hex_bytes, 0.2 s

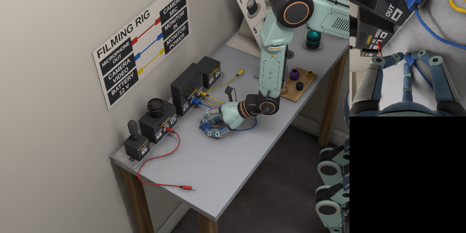R -5 1290 1161, -80 58 15, 57 82 -11, 20, tips 0 -17 147, 17 8 147, -17 8 147. Base. Camera 1309, -7 73 68, 100 9 0

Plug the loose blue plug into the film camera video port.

80480C802800800800EB88008127DC7CC7DC7BA83F7DA7C9800800800
